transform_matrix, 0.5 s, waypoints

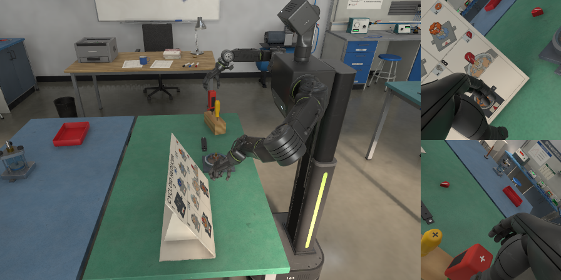R 376 -472 249, 0 0 -100, 97 26 0, 62, tips 12 2 105, 17 77 106, 3 77 105, -11 77 102, -23 78 91. L 396 183 89, 0 0 -100, -98 19 0, 42, tips 12 -12 104, 20 -67 105, 5 -67 105, -8 -34 55, -18 -33 50. Base. Camera 520 1141 854, -7 -86 -51, -100 8 0
right matrix: -0.258 0.966 -0.002 0.376 0.966 0.258 -0.001 -0.472 -0.001 -0.002 -1.000 0.249; gripper: 0.062; thumb: 0.012 0.002 0.105; index: 0.017 0.077 0.106; middle: 0.003 0.077 0.105; ring: -0.011 0.077 0.102; little: -0.023 0.078 0.091
left matrix: -0.187 -0.982 -0.003 0.396 -0.982 0.187 -0.002 0.183 0.002 0.002 -1.000 0.089; gripper: 0.042; thumb: 0.012 -0.012 0.104; index: 0.020 -0.067 0.105; middle: 0.005 -0.067 0.105; ring: -0.008 -0.034 0.055; little: -0.018 -0.033 0.050
base: 0.000 0.000 0.000

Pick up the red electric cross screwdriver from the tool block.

right matrix: -0.271 0.963 -0.001 0.376 0.963 0.271 -0.001 -0.469 -0.001 -0.001 -1.000 0.184; middle: 0.003 0.076 0.105; little: -0.024 0.078 0.090
left matrix: -0.186 -0.982 -0.002 0.396 -0.982 0.186 -0.002 0.184 0.002 0.002 -1.000 0.089; middle: 0.005 -0.066 0.105; little: -0.017 -0.033 0.050
